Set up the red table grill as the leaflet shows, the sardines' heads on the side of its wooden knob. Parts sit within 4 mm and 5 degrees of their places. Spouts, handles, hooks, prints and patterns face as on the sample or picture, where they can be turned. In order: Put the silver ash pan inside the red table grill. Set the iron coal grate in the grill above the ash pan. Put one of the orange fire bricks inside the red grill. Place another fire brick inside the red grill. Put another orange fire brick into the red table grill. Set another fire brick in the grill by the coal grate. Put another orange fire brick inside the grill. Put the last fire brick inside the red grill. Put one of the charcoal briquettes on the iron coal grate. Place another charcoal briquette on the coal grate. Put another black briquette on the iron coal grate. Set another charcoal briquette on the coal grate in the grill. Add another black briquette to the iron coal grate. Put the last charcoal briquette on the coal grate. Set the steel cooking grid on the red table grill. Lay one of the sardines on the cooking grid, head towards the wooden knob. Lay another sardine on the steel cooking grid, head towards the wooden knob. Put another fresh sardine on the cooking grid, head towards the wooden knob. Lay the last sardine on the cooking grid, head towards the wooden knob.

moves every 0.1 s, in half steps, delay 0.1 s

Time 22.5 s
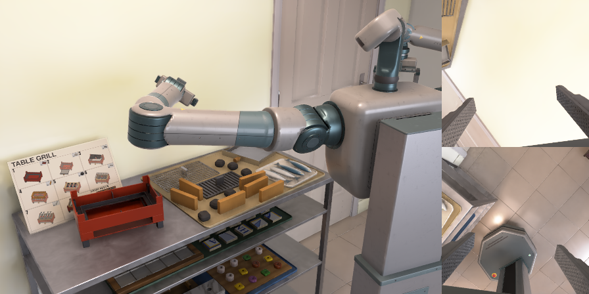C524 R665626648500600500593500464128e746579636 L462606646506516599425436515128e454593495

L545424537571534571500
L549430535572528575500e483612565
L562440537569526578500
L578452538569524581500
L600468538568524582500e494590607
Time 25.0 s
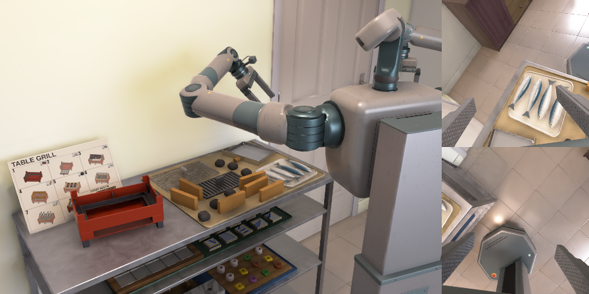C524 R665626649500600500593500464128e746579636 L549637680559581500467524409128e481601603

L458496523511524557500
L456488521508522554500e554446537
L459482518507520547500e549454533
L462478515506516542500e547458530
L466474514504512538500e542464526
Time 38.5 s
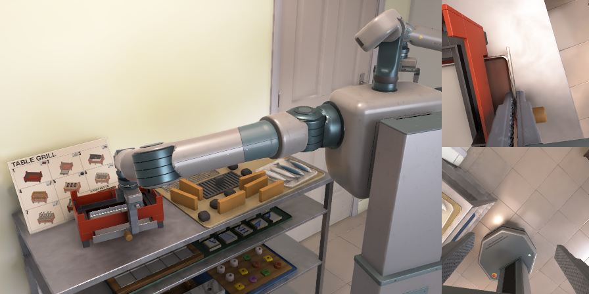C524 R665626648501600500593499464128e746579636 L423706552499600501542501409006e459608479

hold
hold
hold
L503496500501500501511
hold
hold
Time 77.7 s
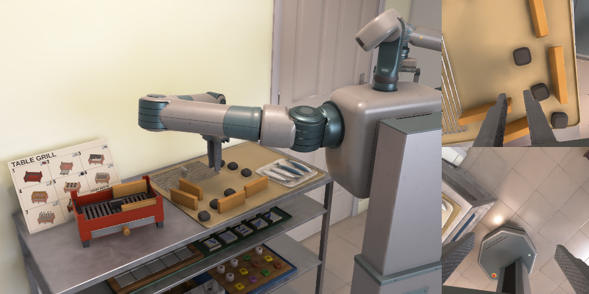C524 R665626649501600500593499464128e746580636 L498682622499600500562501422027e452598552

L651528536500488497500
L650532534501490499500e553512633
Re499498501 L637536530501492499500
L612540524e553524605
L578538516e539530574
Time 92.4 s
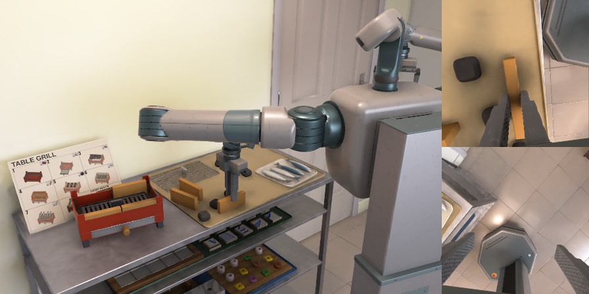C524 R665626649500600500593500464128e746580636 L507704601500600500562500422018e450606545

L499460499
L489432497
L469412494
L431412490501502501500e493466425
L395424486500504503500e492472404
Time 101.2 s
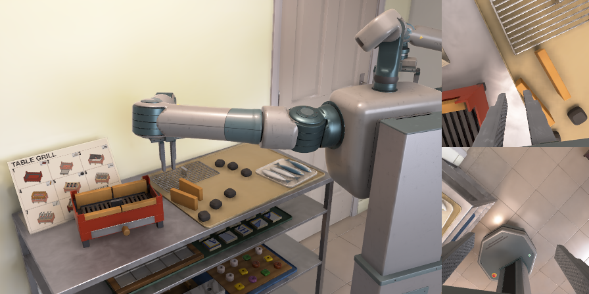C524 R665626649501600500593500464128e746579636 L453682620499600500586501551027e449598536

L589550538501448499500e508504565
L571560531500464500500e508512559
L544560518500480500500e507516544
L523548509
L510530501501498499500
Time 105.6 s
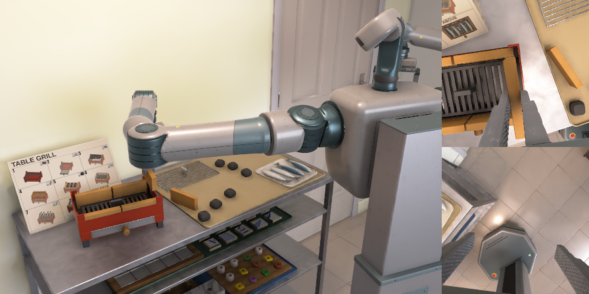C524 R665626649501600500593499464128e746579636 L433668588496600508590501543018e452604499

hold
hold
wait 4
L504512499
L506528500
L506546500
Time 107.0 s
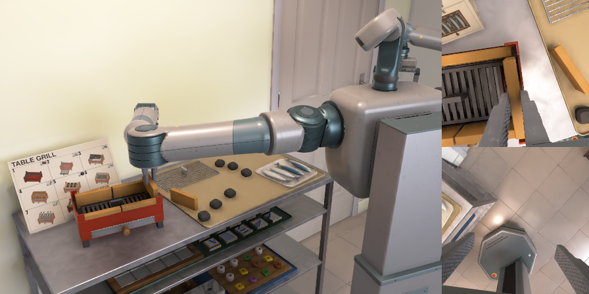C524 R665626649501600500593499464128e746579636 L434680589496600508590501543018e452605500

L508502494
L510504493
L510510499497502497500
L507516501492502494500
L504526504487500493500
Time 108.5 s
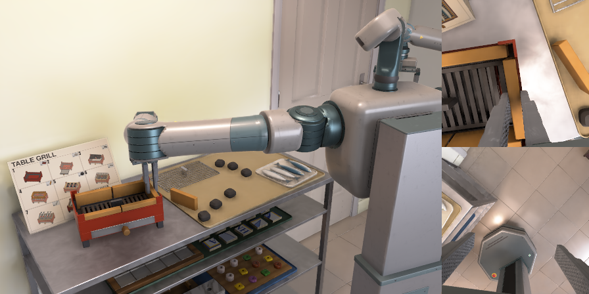C524 R665626649500600500593500464128e746579636 L434689590500600500591500542028e450604508

hold
hold
L503494497
L503476497
L507456501500498500500
L525436514500488500500
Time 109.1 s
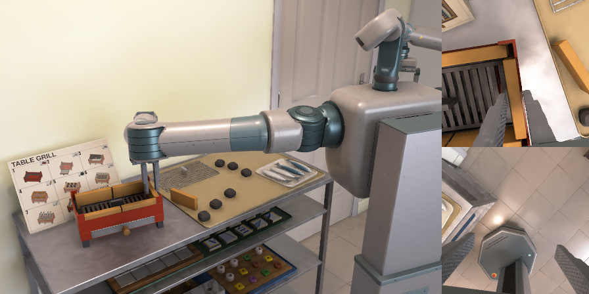C524 R665626648501600500593500464128e746579636 L434686590500600500591500542027e450604507

Re499500501 L549432530500476500500e497480523
L579462551500460500500e494476545
L599502565500450500500
L609542570500444500500
L604562565500446500500
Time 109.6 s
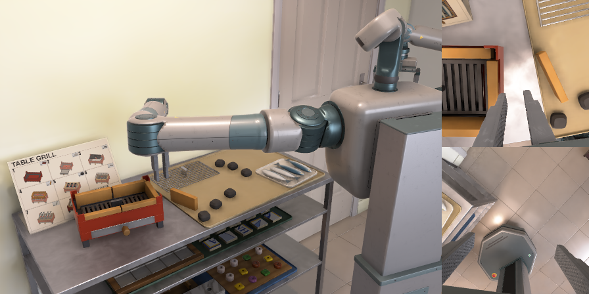C524 R665626648500600500593500464128e746579636 L448680599500600500578500562027e449600516

L582568548501458499500
L555566533501474499500
L530554516501486499500
L514538506
L504520501
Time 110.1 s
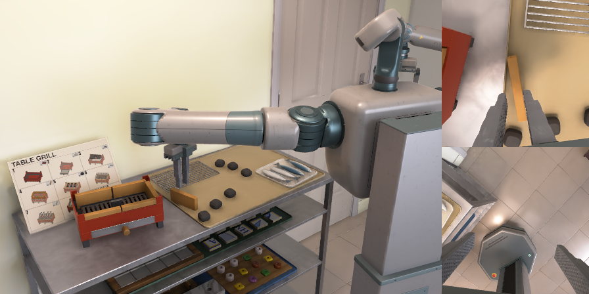C524 R665626649500600500593500464128e746579636 L461694607500600500561500580027e449602527

L501508499
hold
hold
hold
L501518499
L501536499
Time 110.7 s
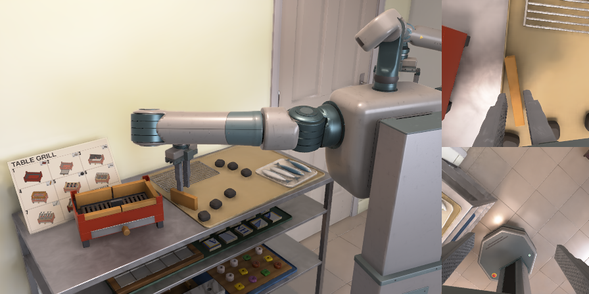C524 R665626648500600500593500464128e746579636 L461696608500600500560500580027e449602527

L500546497e501508518
L499540499e501502518
L499526499e500502514
L501510499501500501474
hold
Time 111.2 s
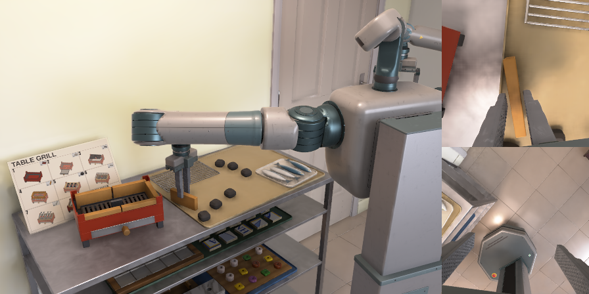C524 R665626649500600500593500464128e746579636 L461704608500600500560500580025e449603530

hold
L501498499
L501496499
L500480500
L500460500
L497426497500502500500
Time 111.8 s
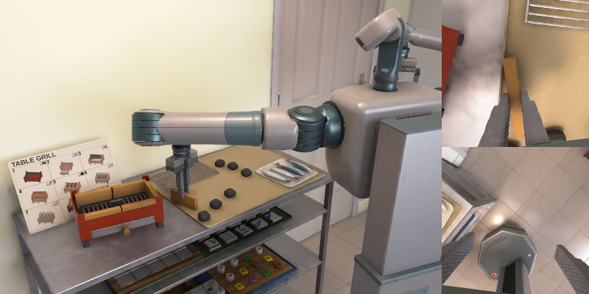C524 R665626649501600500593499464128e746579636 L461702608500600500560500580018e449603529

L493402493500504500500
L480376486501508501500
L465364479501514501500
L444366469503518503500
L424376457503520503500
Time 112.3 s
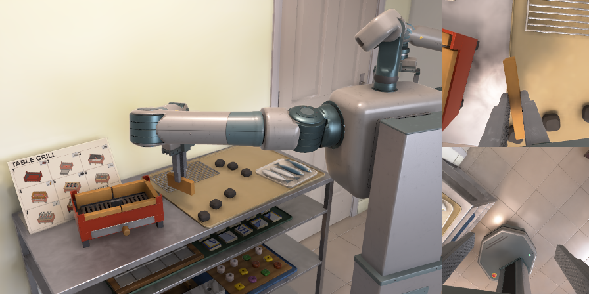C524 R665626649500600500593500464128e746579636 L457680605499600501565500576018e449599519

L407398446503520503500
L393416438503520503500
L381438432501520504500
L374456428501520504500
L370472426501520504500
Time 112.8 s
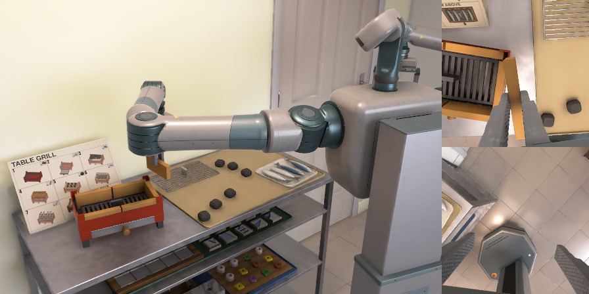C524 R665626648500600500593500464128e746579636 L435661594498600503576499566018e451601506

L367484426504520504500
L367494426504522504500
L367498423504522504500
L367502423503520506500
L369504425503520506500
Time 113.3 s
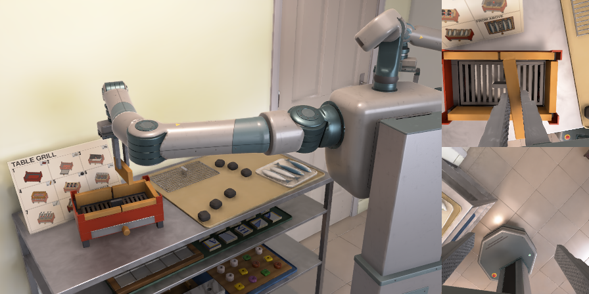C524 R665626648500600500593500464128e746579636 L407659578498600507585498553018e452603500

L370510426501518504500
L376516429501516504500e493486538
Re497496500 L394524442e491484542
L421530455
L453530473
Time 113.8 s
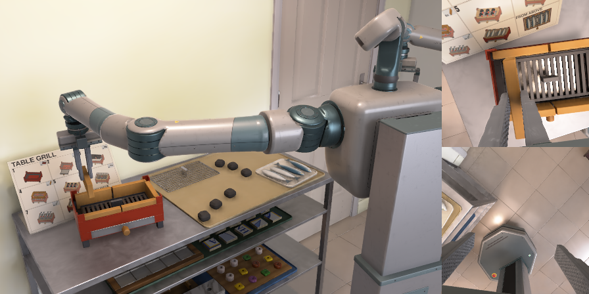C524 R665626648501600500593499464128e746579635 L380664563498600509590498543018e451601507

L479526487
L496516496
hold
hold
hold
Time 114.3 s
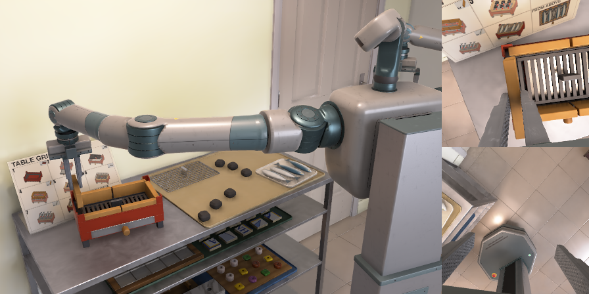C524 R665626648501600500593499464128e746579635 L377668561496600509590500543018e450601508

L503512500
L501528501500502500500
L501544501
L501550501
L501546501
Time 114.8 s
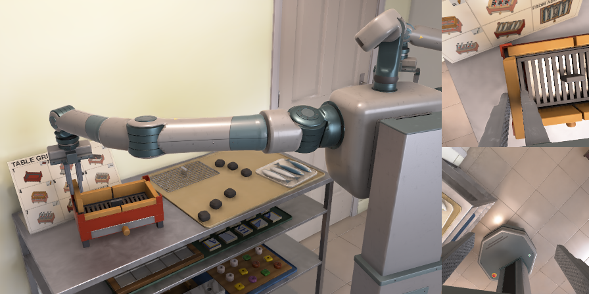C524 R665626648501600500593499464128e746579635 L376676562496600508591500542018e450602509

L501536501
L503520497
L506508494
L503502492
L501502490
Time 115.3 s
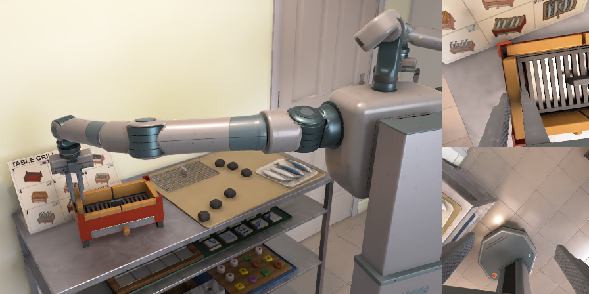C524 R665626648501600500593499464128e746579635 L376681561496600509591500542018e450603509

L497508494496500499500
L497514497492500497500
L499524501487500496500
L499530504486500494500
L500530503489500497500
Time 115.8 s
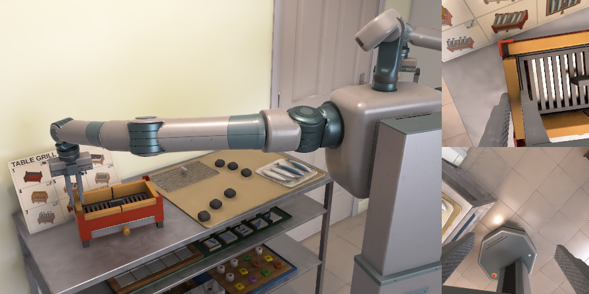C524 R665626649501600500593499464128e746579635 L376686562500600502591499542018e449604517

L500524503493500499500
L503512500
hold
hold
hold
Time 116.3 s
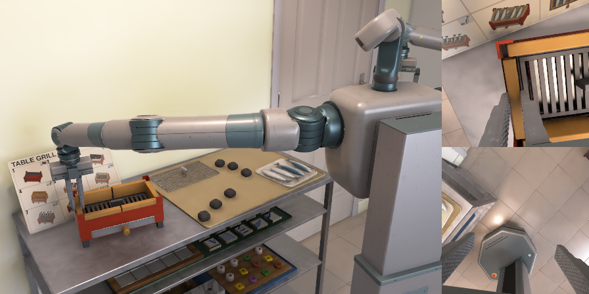C524 R665626648501600500593500464128e746579635 L376689562500600500591500542018e449605521

hold
L503498500500500500510
L503498500500500500509
L503494500
L503476500
L507454504
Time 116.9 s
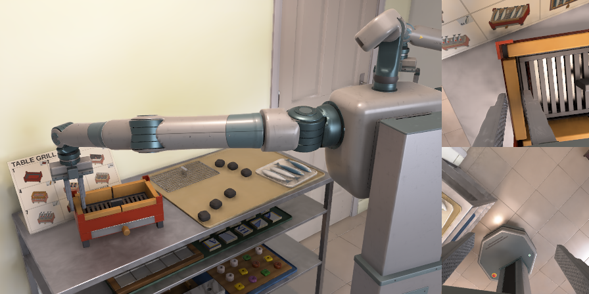C524 R665626648501600500593499464128e746579635 L375688562500600500591500542027e449604521

L523432526
L541424552500500500503
L562438585500498500500e501474504
L578460609500498500504e501476518
L587486622500496500500e500478534
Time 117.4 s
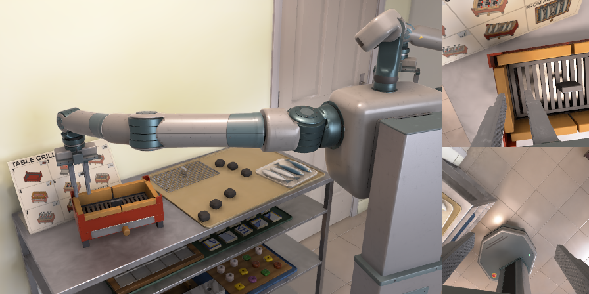C524 R665626648501600500593499464128e746579635 L382676572500600500590500543032e449600520

L590500625500496500500e498488547
L593508622501496499500e498490555
L597512620501496499504
L602514616501496499500
L607516613501494499500
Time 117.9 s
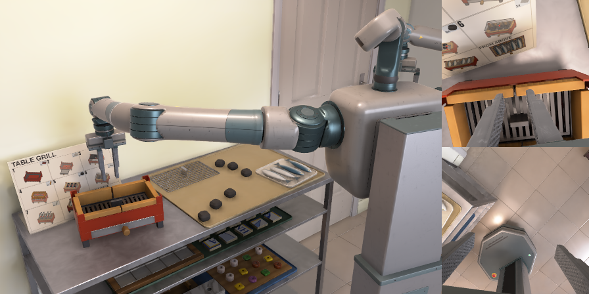C524 R665626649501600500593499464128e746579635 L401677599500600500589501545035e449597530

L610516611
L613514608501494499503
L616514602e510492575
L619514599500496500500e514488579
L620514598500496500500e518486581
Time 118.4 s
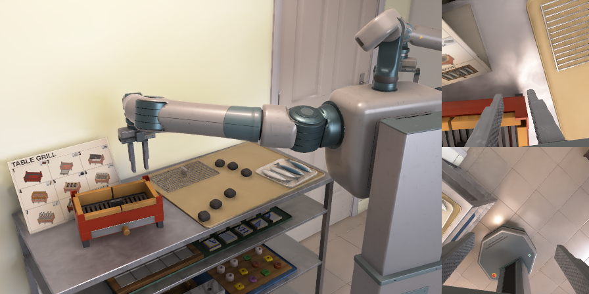C524 R665626649501600500593499464128e746579635 L424681622500600499587500549038e451596544

L621516596500494500504
L623514595
L624516591501496499500
L626516589501496499500
L626516589501494499504e538502598
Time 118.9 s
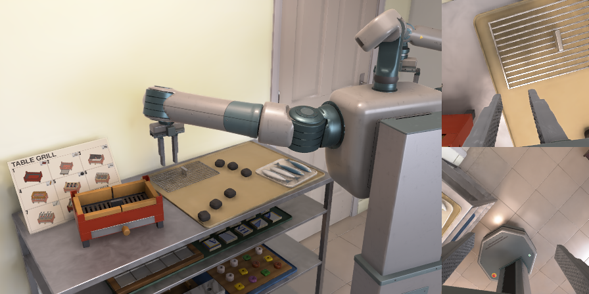C524 R665626649501600500593499464128e746579635 L450685643500600499586501552042e456595563

L627516588e544500598
L626516587503496500500e549498601
L626518587503496500500
L627518585500494500504
L627522585
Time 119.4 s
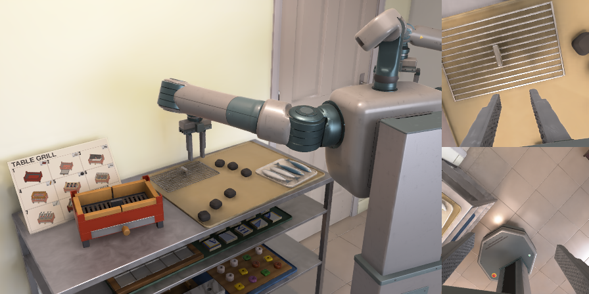C524 R665626649501600500593499464128e746579635 L477689662500600500584500555051e466595584

L626524587500496500500
L624528585
L619532579503498500500
L599536565
L575540550501498499503
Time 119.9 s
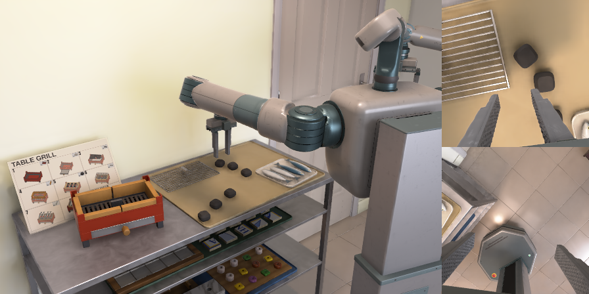C524 R665626649500600500593500464128e746579635 L505696682500600499582501557050e483600604

L544536530
L520532511
L504518501
hold
hold
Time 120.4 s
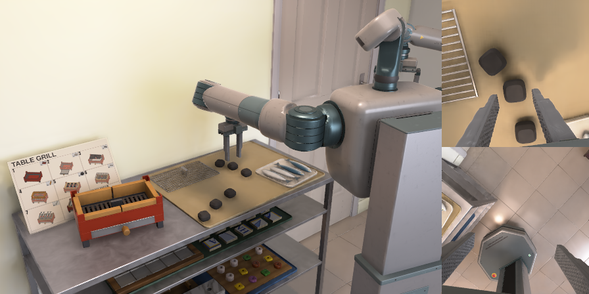C524 R665626649500600500593500464128e746579635 L511702686500600499582500558053e488605609

hold
hold
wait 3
L497498497
L496500496
hold
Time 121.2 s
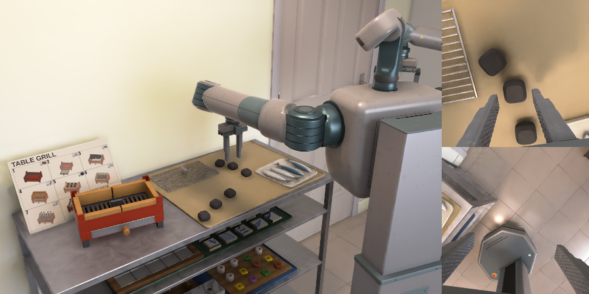C524 R665626649500600500593500464128e746579635 L511702686500600500582500557053e488605609

hold
hold
L500510497
L500524497501502501500
L500538497
L500544497e514528511
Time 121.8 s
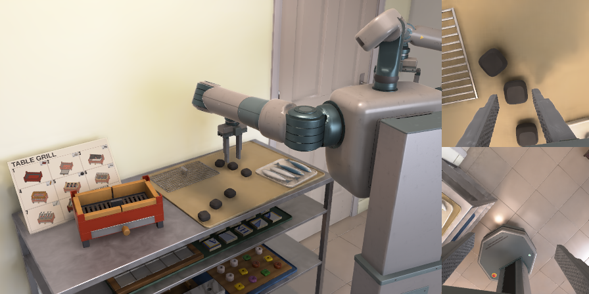C524 R665626649500600500593500464128e746579635 L511705685500600500582500557053e488607609

Re497506506 L500538497e513524510
L500528497e511520509
L499514496e508512509
L500506497500500500460
L500500497500500500460
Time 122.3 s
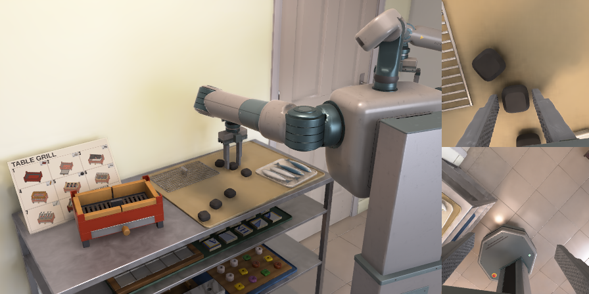C524 R665626649500600500593500464128e746579635 L510712685500600500582500557053e489610610

L499498499501500499460
L499498499501500499490
L500496497500500500490
L499480496500500500490
L494462492
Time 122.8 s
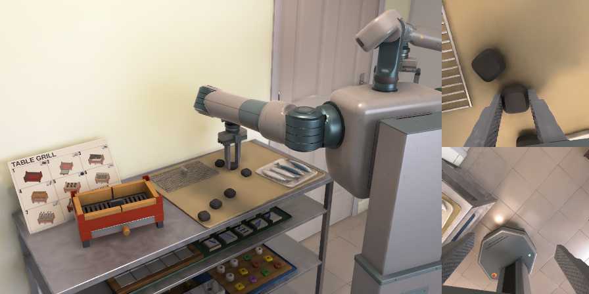C524 R665626649500600500593500464128e746579635 L511712685500600500582500557041e489609610

L479442473
L461430449
L439428419500502500500
L422432399499504499500
L414440388499504499500
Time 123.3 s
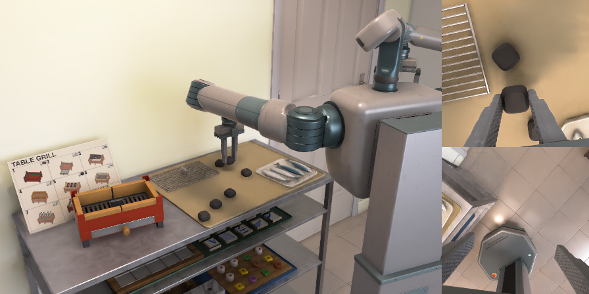C524 R665626649500600500593500464128e746579635 L502698674499600501583500556041e477599598

L410448384499506499500
L410454381e424470384
L408458380497506500500e431474380
L408460380497506500500e439478380
L408462380e445488374
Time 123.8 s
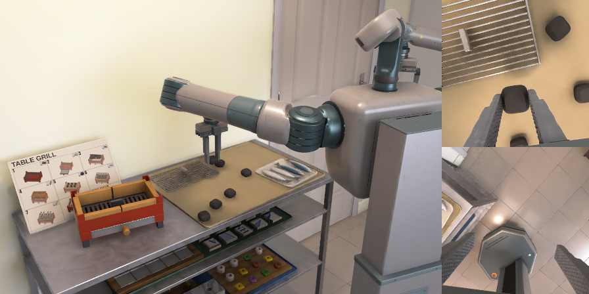C524 R665626649500600500593500464128e746579635 L484689652500600501585500553041e460592572

L408466380500506500500e452494373
L408468380500506500500
L408468380
L408468380497506500500
L408468380
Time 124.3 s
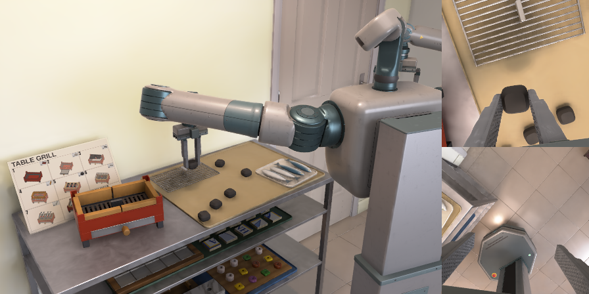C524 R665626648500600500593500464128e746579636 L464682627500600501587499550041e451593542

L408468380499506501500
L408468380499506501500
L408468380500506500500
L408470380
L410474381499504501500
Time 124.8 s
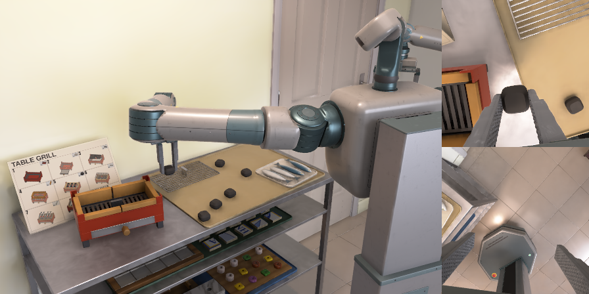C524 R665626648500600500593500464128e746579636 L444676602500600501589499546041e450599514

L410492381499506501500
L414516388
L431556408499504501500
L451586433
L473594462
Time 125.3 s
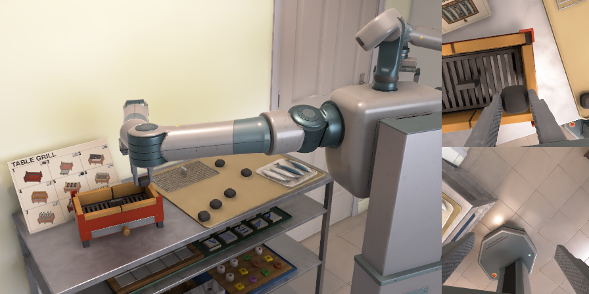C524 R665626648500600500593500464128e746579636 L427679579500600501590499543041e453606497

L487582482
L500558494
L504538499
L504518499
hold
